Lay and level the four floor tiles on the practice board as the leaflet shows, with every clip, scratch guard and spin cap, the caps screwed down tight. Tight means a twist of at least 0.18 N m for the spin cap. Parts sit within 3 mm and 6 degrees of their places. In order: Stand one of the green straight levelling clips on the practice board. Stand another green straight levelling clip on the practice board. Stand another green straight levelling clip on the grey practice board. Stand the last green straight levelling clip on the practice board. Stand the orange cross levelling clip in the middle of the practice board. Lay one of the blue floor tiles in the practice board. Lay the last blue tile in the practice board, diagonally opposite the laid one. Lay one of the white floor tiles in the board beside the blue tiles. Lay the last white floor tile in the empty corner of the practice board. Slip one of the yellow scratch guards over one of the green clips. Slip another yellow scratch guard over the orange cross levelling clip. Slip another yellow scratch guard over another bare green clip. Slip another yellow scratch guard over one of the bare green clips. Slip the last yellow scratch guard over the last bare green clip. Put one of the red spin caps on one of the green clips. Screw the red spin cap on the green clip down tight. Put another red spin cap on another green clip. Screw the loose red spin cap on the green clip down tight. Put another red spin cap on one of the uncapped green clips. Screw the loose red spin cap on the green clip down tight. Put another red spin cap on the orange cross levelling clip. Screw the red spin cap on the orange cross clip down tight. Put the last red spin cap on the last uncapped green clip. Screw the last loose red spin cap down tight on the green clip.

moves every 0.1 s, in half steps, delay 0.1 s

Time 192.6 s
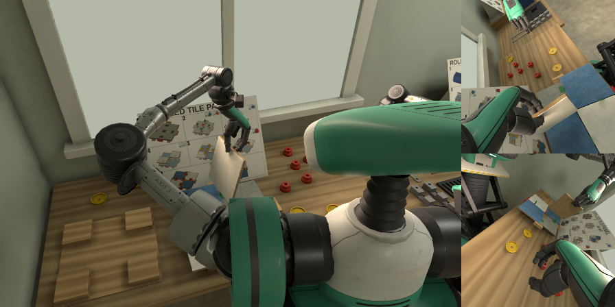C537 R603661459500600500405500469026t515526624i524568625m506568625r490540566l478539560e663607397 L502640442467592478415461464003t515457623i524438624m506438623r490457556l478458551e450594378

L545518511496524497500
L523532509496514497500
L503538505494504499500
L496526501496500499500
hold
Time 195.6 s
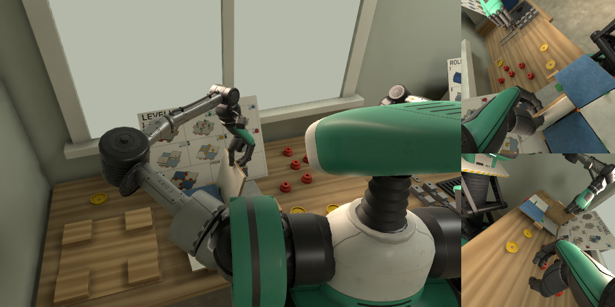C537 R603661458500600500405500469026t515526624i524568625m506568625r490540566l478539560e663607397 L502654441464592483414460468003t515457623i523438624m506439624r490457556l478458551e448599377

L515512505498498510500t501478489i499508497m500507497
L527516507495500513500t501480490i499507498m500506498
L535520511495500517500t501481491i499506498
L542526513496502522500t501482492i499505499m500505499
L544532513496506522500t501483493e559488551
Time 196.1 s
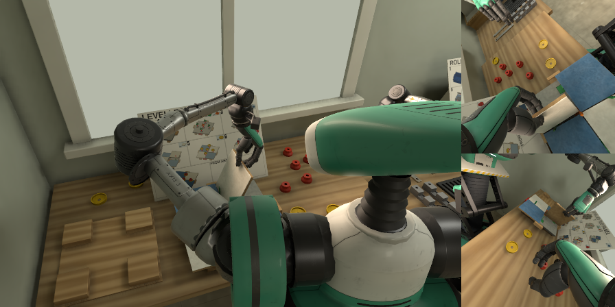C537 R603661459500600500405500469026t515526624i524568625m506568625r490540566l478539560e663607397 L509657443453586481420449469004t515457623i524438624m506438624r490457556l478458551e456597386

L542536513495508524500t501484493e560492547
L539538510495506524500t501485494e564494545
L535542509493506523500
L529542508494504521500t501487494m499507497
L516530503497502514500m499508497
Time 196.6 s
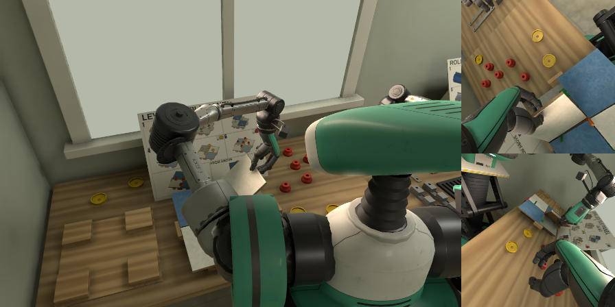C537 R603661459500600500405500469026t515526624i524568625m506568625r490540566l478539560e663607397 L519665447436574480430433476004t515455622i524436625m506436625r490457556l478458551e473596398

L502514498t500488495i499508498
hold
hold
L504520499497500505500
L512538500496500509500
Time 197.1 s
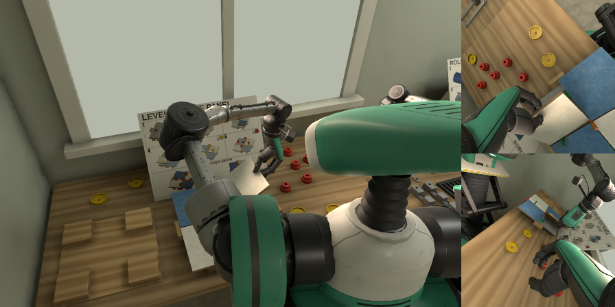C537 R603661458500600500405500469026t515526624i524568625m506568625r490540566l478539560e663607397 L521668447434572480432431477004t514455622i524436625m506436625r490457556l478458551e475597399

L514548501t501489495
L508546500
L505544497t502491496i499509497m500510496
L503542495e509512506
L501538494t502493497i499511496m500512494
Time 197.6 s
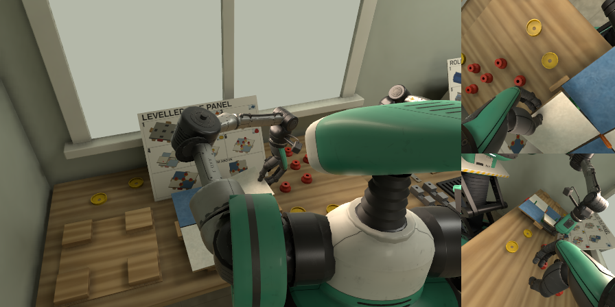C537 R603661459500600500405500469026t515526624i524568625m506568625r490540566l478539560e663607397 L524679448431570480434428477004t514452621i524434625m506434626r490457556l478458551e481602403

L499532496498500500500
L499528496498498500500
L499526496498496500500t502495498i498513496m499514494
L499520496498496498500t502495499i498512497
L498514498498496498500
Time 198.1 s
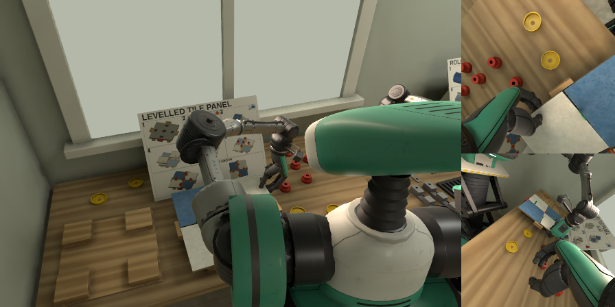C537 R603661459500600500405500469026t515526624i524568625m506568625r490540566l478539560e663607397 L525684448431569478435428476005t513454621i524433625m506434626r490457556l478458551e483605404

hold
L495512497t504492498i498512496m500512494
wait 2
L496506497
L500502498
L503500496499502496500
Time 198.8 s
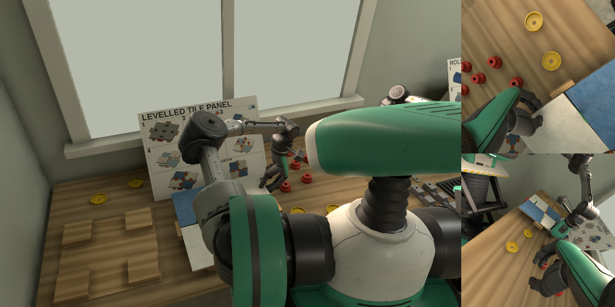C537 R603661458500600500405500469026t515526624i524568625m506568625r490540566l478539560e663608397 L526685448431569477436427476006t513455622i523434625m506435626r490457556l478458551e484605404

L505498497499504496500
L505498495499506496500t505492497m500512493
L505498493498508498500
L504498493500508498500
L504500493500506498500
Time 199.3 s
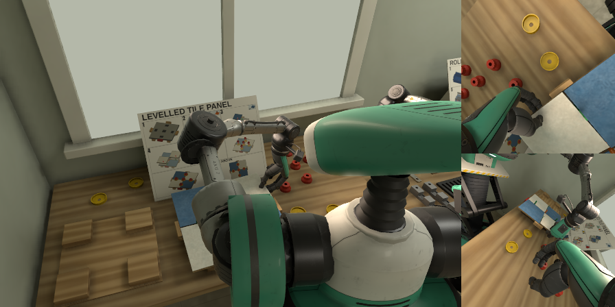C537 R603661459500600500405500469026t515526624i524568625m506568625r490540566l478539560e663607397 L526684448430569480434427480006t514455622i523434625m506435626r490457556l478458551e484605404

L502500492
hold
hold
L505500493498502498500
L507500493
L507500493t506492498m499513493
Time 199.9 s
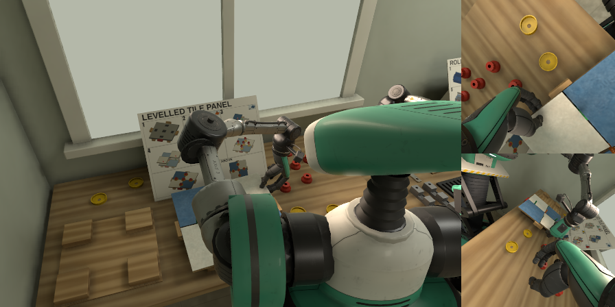C537 R603661459500600500405500469026t515526624i524568625m506568625r490540566l478539560e664607397 L527684448430569481434427481006t513455622i523434625m507435626r490457556l478458551e484605404

L504500493499502496500
L502500492
L498500491
L494502491
L491502492498498498500
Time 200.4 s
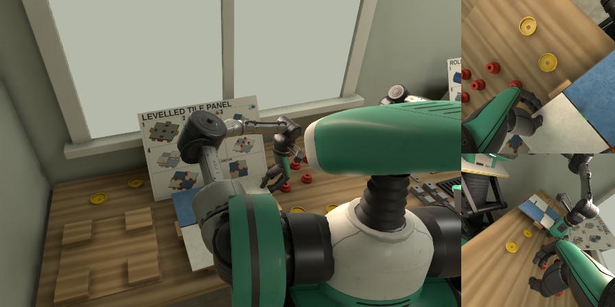C537 R603662459500600500405500469026t515526624i524568625m506568625r490540566l478539560e664607397 L527684448430569482433428481006t513455622i523434625m506434626r490457556l478458551e483605404

L493504493498496498500
L495506495500496498500
hold
L497504495498498498500
L497502495
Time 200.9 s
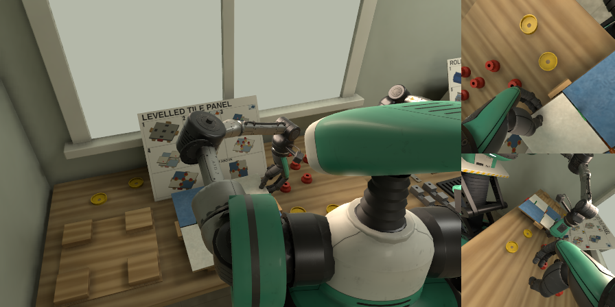C537 R603661459500600500405500469026t515526624i524568625m506568625r490540566l478539560e664607397 L526685448430569480434428480006t513455622i523434625m506434626r490457556l478458551e483605404

hold
L495504493t505494498i499510497m500511494
L495506493t502498499i500503499m500504498
L497508495t500501500i500499500m500499500
Lt500502501i500499500m500499500
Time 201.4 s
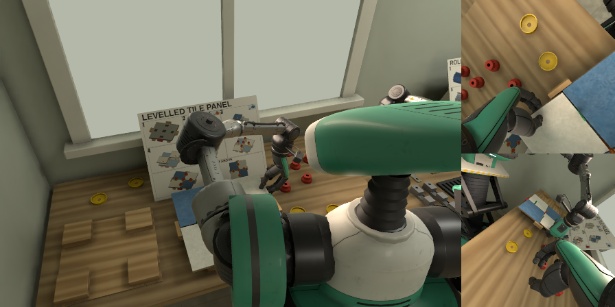C537 R603661459500600500405500469026t515526624i524568625m506568625r490540566l478539560e664608397 L526685447431569480434428480008t513454621i524432626m506432626r490457556l478458551e483605404

L501502496t500503501i500499500m500499500
L514498501t501504501i500499500m500499500
L525492505t501510501i500496499m500496499r500501501l500501501e522492504
L523464507t502517502i500495500m500495499r500501502
L511438504i500497500m500498499r500502506l501502505
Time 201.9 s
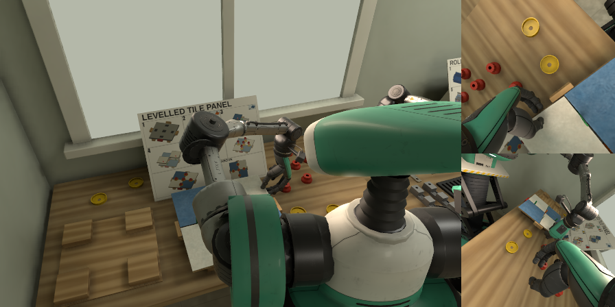C537 R603661459500600500405500469026t515526624i524568625m506568625r490540566l478539560e663608397 L529683448431570480433428480023t514465623i524427625m506428626r490458557l478459552e486604405

L504428501i500501500m500502500r500501504l501501503
L500436498i500504500m500504500r500501506l501501505
L498462498t501502500i500504500r500501505l500501504
L500486500i500503500
hold
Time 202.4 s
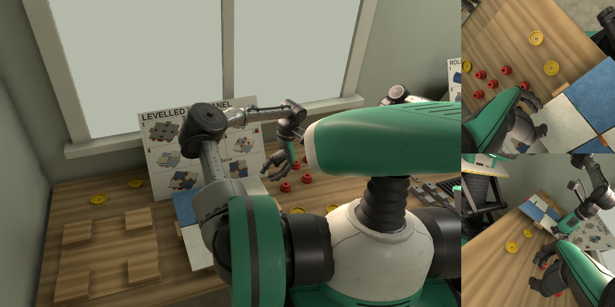C537 R603661458500600500405500469026t515526624i524568625m506568625r490540566l478539560e664608397 L530670448431570480433428480030t515475624i524430625m506431625r490460565l478461558e484599403

Lr500500501l501500501
R497502495t500497500i500503500m500503500 L496498499500500498500
R485512481t500491500i500508500m500508500 L484494499504500493500
R474528464t500486500i500514500m500513500 L467490502505500485500
R460544445t500484500i500516500m500515500 L447486502507500475500e421496468
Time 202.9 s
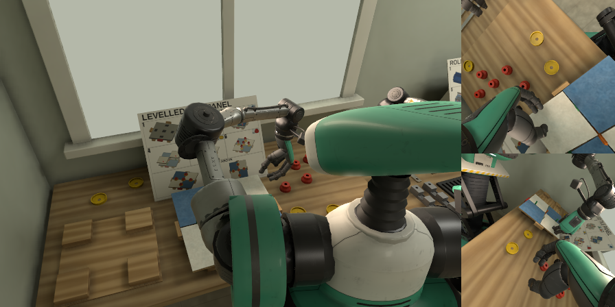C537 R600664455500600500405500469042t515519625i524575625m506575625r490540566l478539560e665608396 L527670449435574481429432479030t515475624i524431625m506431625r490460566l479461559e479599402

R450554433500498500500i500511500m500511500 L432484503508500469500e405500455
R443558426 L426482502511500467500e401508446
R445558426 L426486502509500465500e407520443
R455548438500500502500 L428484504509500465500e414522438
R468536455 L426484504509500465500e425524436
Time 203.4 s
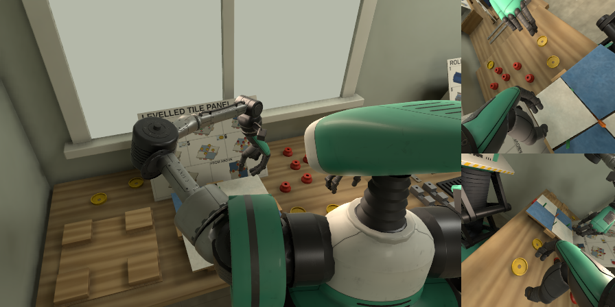C537 R587679437501600500405501468064t515508624i524586625m507586625r490540566l478539560e668612393 L509666449460591488413459474030t515475624i524431625m506431625r490460566l479461559e455602387

R482520476 L426484502509500465500
L426484502509500467500
R498500498 L426484504509500467500
L430486504509500467500
L440490502507500473500
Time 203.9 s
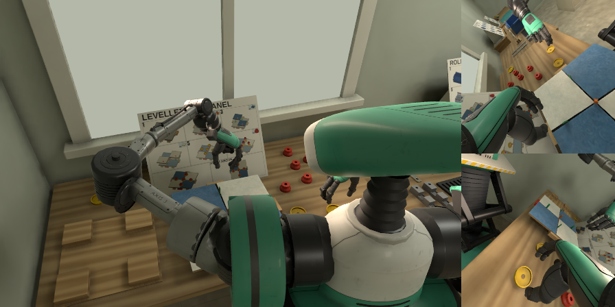C537 R584681434500600500405500468064t515507624i524586625m507586625r490540566l478539560e668612393 L492662451490599497405490471030t515475624i524431625m506431625r490460566l479461559e441610371

L455492501506500481500
L476496499502500488500
hold
hold
hold
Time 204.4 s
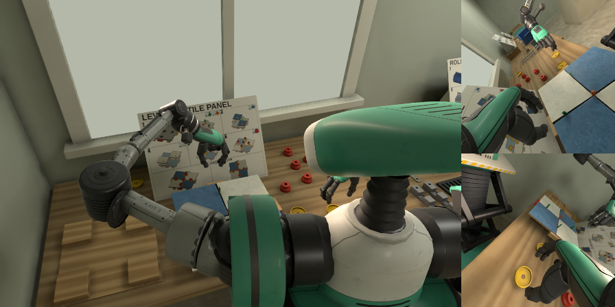C537 R585681434500600500405500468064t515507624i524586625m507586625r490540566l478539560e668613393 L486661451500600500404500471030t515475624i524431625m506431625r490460566l479461559e439612367

hold
hold
R502498498
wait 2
R500500500
hold
R500504500
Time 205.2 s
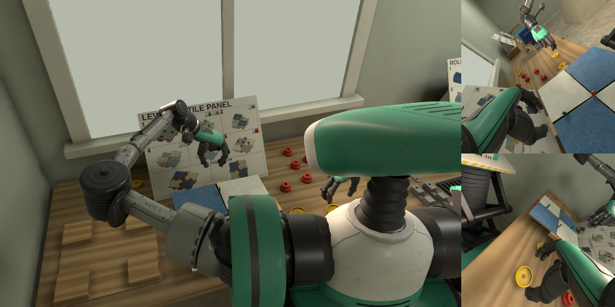C537 R585681434500600500405500468064t515507624i524586625m507586625r490540566l478539560e669613393 L486661451500600500404500471030t515475624i524431625m506431625r490460566l479461559e439612367

R498526500
R498550502
R498562502
R498558500
R498544500
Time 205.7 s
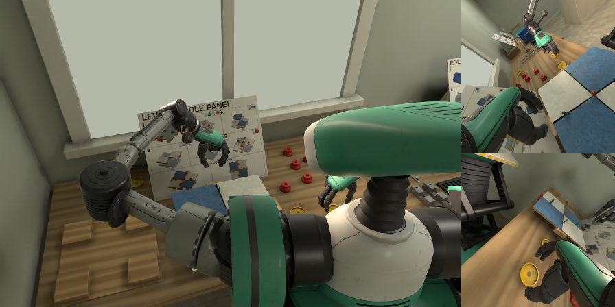C537 R584693434500600500405500468064t515507624i524586625m507586625r490540566l478539560e667617395 L486662451500600500404500471030t515475624i524431625m506431625r490460566l479461559e439612367

R500530500
R502514500
hold
hold
Rt500503500i500497500m500497500
Rt500506500i500495500m500495500
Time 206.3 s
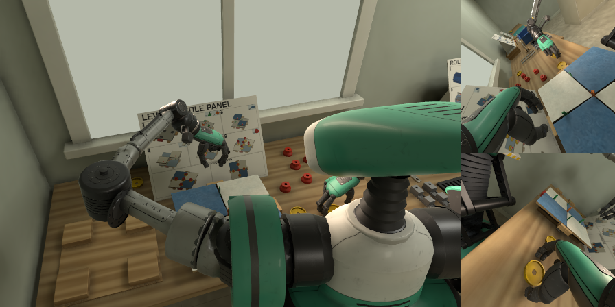C537 R584697434500600500405500468064t515507624i524586625m506586625r490540566l478539560e666619395 L486661451500600500404500471030t515475624i524431625m506431625r490460566l479461559e439612367

hold
Ri500495500m500495500
Rt500504500i500495500m500495500
Rt500504500i500495500
Rt500504500i500495500m500495500
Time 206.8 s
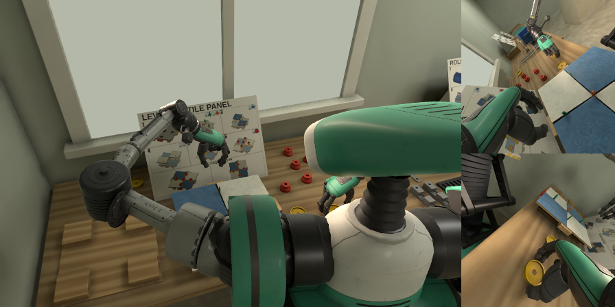C537 R584697434500600500405500468052t515512624i524580625m506578625r490540566l478539560e666618395 L486661451500600500404500471030t515475624i524431625m506431625r490460566l479461559e439612367

R500496498t500504500i500495500m500495500
R500476498t500505500i500495500
R498450500t500499500i500495500m500501500
R484422499i500495500e498464500
R468408496t500502500i500499500m500499500
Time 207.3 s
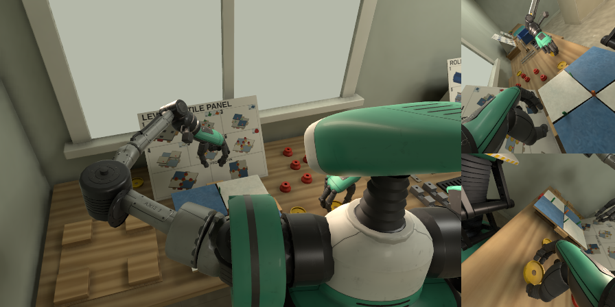C537 R583687434500600500405500468048t514512625i524574626m506577625r490540566l478539560e667615394 L486661451500600500404500471030t515475624i524431625m506431625r490460566l479461559e439612367

R446410493t501509499i499499499m500496499r500500499l501500499
R428424492t501511499i499499499m500495499r500500497l501501497
R412442491i499497499
R402460491t500508499r500500497l501500497
R396478488i500496500r500500497l500500498
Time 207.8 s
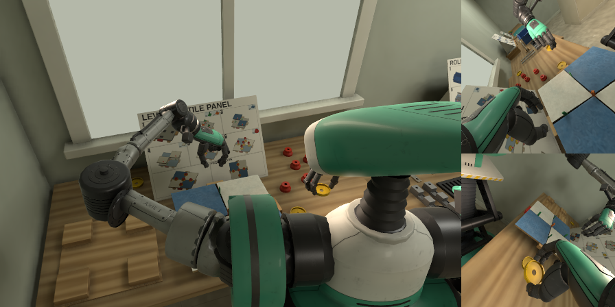C537 R564670432500600500405500468046t515515624i523575625m506576625r490540563l479540556e657606402 L486662451500600500404500471030t515475624i524431625m506431625r490460566l479461559e439612367

R394490487l500500498
R392498489r500500497l500500498
R392504489
R394514487r500501498l500501498
R400524488
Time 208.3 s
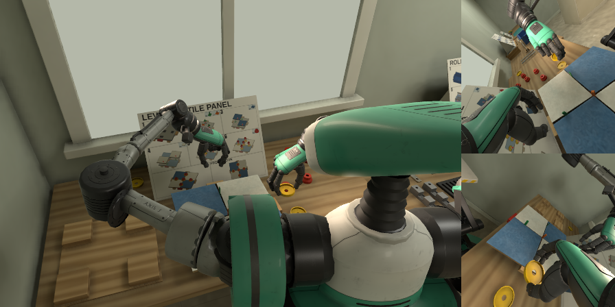C537 R536670428501600499405501468045t515515624i524575625m507576625r490540559l478540553e635604412 L486661451500600500404500471030t515475624i524431625m506431625r490460566l479461559e439612367

R416528491
R440526494502500502500r500501499l500501499
R468516498
hold
hold
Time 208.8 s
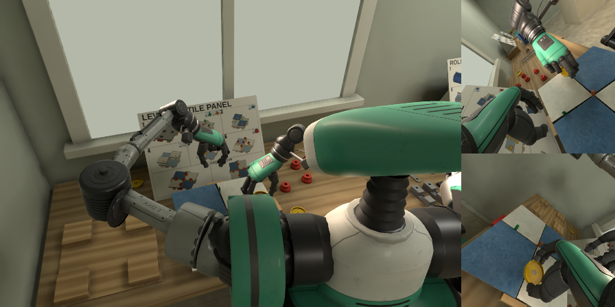C537 R522675427500600500405500468045t515515624i524575625m507576625r490542558l478541552e622607415 L486662451500600500404500471030t515475624i524431625m506431625r490460566l479461559e439612367

hold
hold
hold
R497500495
R496502491
R497510493
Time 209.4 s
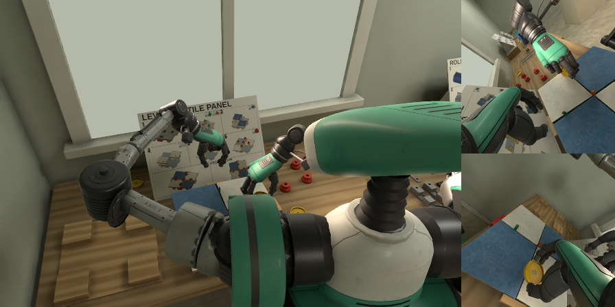C537 R522675426500600500405500468045t515515624i524575625m507576625r490542558l478541552e622606415 L486661451500600500404500471030t515475624i524431625m506431625r490460566l479461559e439612367

R499516496
R500522498
R500526500
R500526500
R500520500
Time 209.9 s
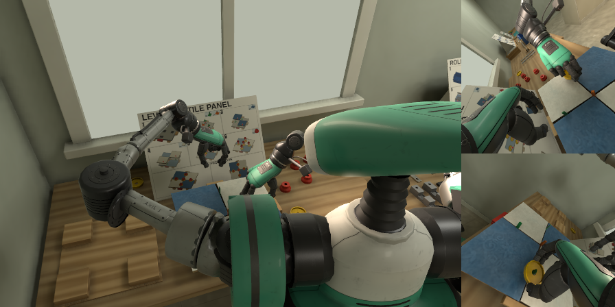C537 R522681426500600500405500468045t515515624i524575625m507576625r490542558l478541552e622609415 L486662451500600500404500471030t515475624i524431625m506431625r490460566l479461559e439612367

R500514500
R500510500
hold
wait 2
Rt500504500i500498500m500498500
Rt499500500i500499500m500499500
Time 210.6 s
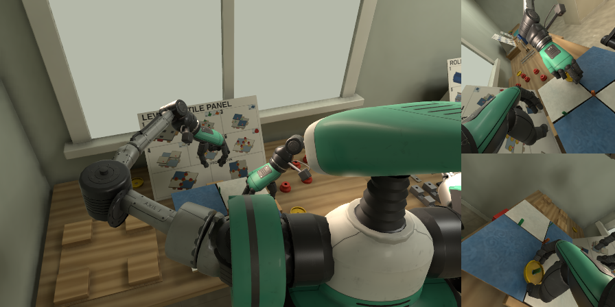C537 R522683426500600500405500468045t515515624i524575625m507576625r490542558l478541552e621610415 L486661451500600500404500471030t515475624i524431625m506431625r490460566l479461559e439612367

Rt500499500i500501500m500501500
Rt500499500i500502500m500502500
Rt500498500i500503500m500503500
Rt500497500i500503500m500503500
Rt500493500i500510500m500508500r500500502l500500502
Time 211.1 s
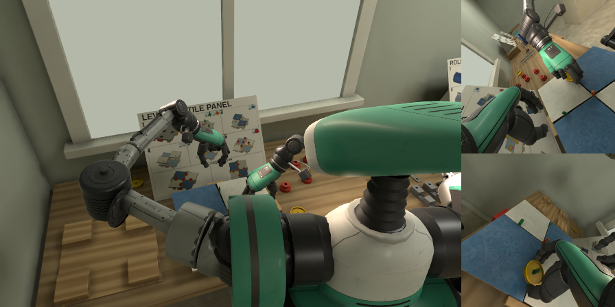C537 R522683426500600500405500468051t514512624i524577626m507578625r490542558l478541552e621610415 L486661451500600500404500471030t515475624i524431625m506431625r490460566l479461559e439612367

Rt501495500l500500503
Rr500499506l501498505
Rm500502500l500499503
Rr500499505
Rr500500502l500500502
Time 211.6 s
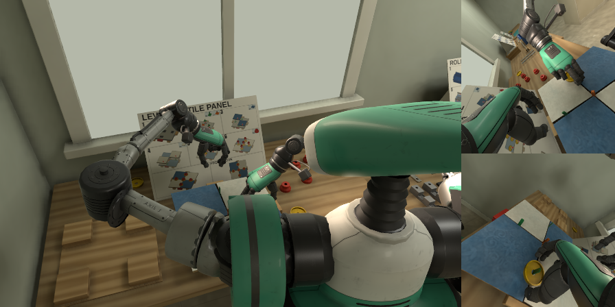C537 R522683426500600500405500468064t515507624i524586626m507586625r490541564l478540557e621610415 L486661451500600500404500471030t515475624i524431625m506431625r490460566l479461559e439612367

R500486498r500500502
R500462498
R500444500t500501500
R500438500l501499501
R500450498
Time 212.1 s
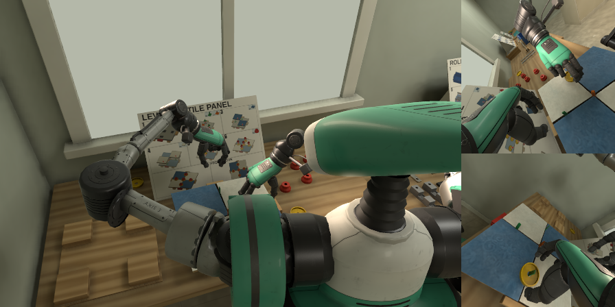C537 R522675426500600500405500468064t515507624i524586626m507586625r490540566l478540558e622606415 L486661451500600500404500471030t515475624i524431625m506431625r490460566l479461559e439612367

R500474498
hold
hold
R524492505 Lt500504501i500497500m500497500
R551482510 L504500499500498500500t500509501i500491500m500491500
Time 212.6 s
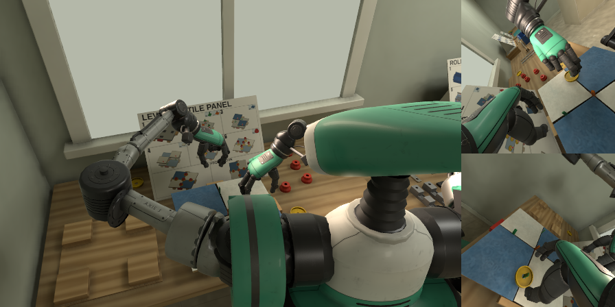C537 R522670426500600500405500468064t515507624i524586626m507586625r490540566l479539559e624604414 L486662451500600500404500471030t515476624i524431625m506431625r490460566l479461559e439612367

R578470518 L528506493500492500500t500514500i500486500m500486500
R594466519 L554514484500482500500t500514500i500487500m500486500
R602464520e581486471 L580522477502474500500e493494484
R602462520 L597524472502468500500i500496500e497492493
R602462520 L606526468500464498500m500499500e502492502
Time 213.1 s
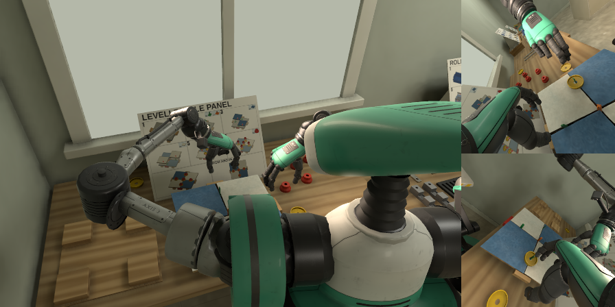C537 R544662431499600501405499468064t515507624i524586626m507586625r490540566l479539559e645601408 L498665448500600500409500458063t515492625i524415626m506414626r490460566l479461559e438611366

R602464520 L608530469500462498500e509488516
R602462522 L608528469502464498500
R602462520 L608528469502464498500
R602464520 L608530469500462498500
R600464520 L608530469500462498500
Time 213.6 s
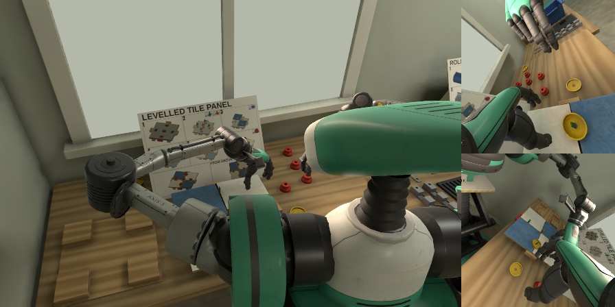C537 R571652436499600501405499468064t515507624i524586626m507586625r490540566l479539559e662602397 L526673439500600500428500430065t515493625i524414626m506414625r490460566l479461559e444608375

R586470519 L606530470500462498500e562494578
R564476515 L604528472500464498500e575504582
R535486509 L589524475500468498500e573508572
L569518479500476498500
R500498500 L537508489502486498500
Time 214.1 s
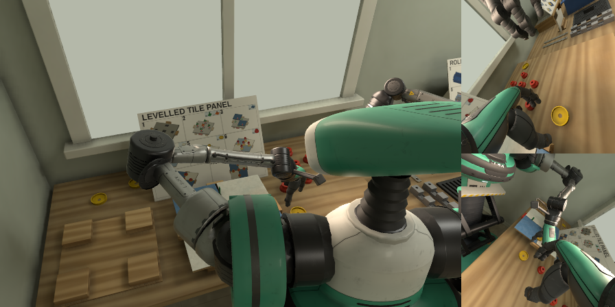C537 R587646440499600500405499468064t515507624i524586626m507586625r490540566l479539559e667602392 L552681432500600500453500412065t515493625i524414626m506414625r490460566l479461559e461609394

hold
hold
hold
L500518502
L499536506498500502500
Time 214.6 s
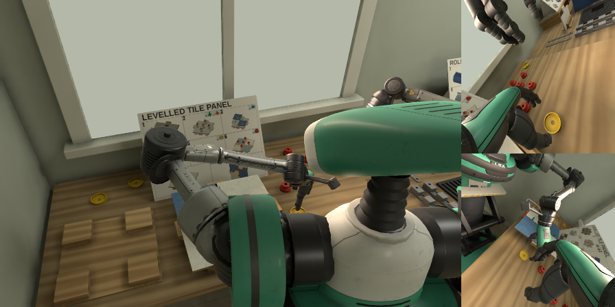C537 R587646440500600500405500468064t515507624i524586626m507586625r490540566l479539559e667602392 L555681431500600501456501410065t515493625i524414626m506414625r490460566l479461559e463610395

L497550505
L497554505
L498550502e505526505
L500540502e507518505
L500528500e504514503
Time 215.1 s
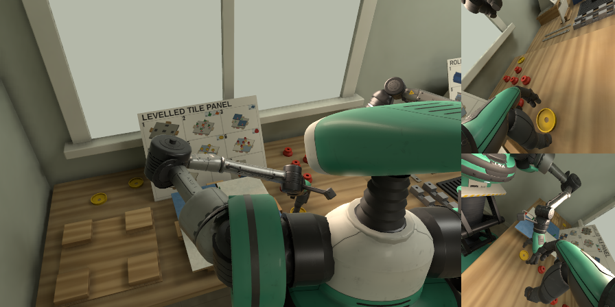C537 R587646440500600500405500468064t515507624i524586626m507586625r490540566l479539559e667602392 L554694433500600499457499410065t515493625i524414626m506414625r490460566l479461559e465617397

L500520500e502510502
hold
hold
Lt500499500
hold
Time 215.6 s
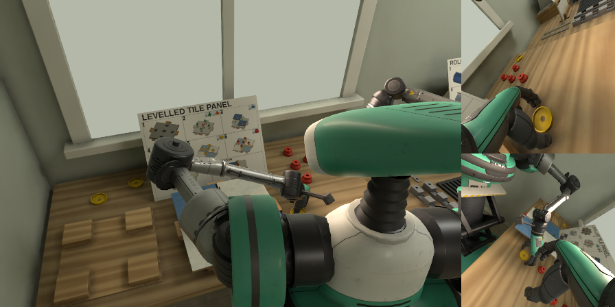C537 R587646440500600500405500468064t515507624i524586626m507586625r490540566l479539559e667602392 L555697433500600500457499410065t515494625i524414626m506414625r490460566l479461559e465617397

Lt500498500i500502500m500503500
Lt500496500i500504500m500505500
L498502498i500504500
L498500498i500504500m500505500
Lt500496500i500505500m500505500
Lt500496500m500505500
Lt500496500i500505500m500505500
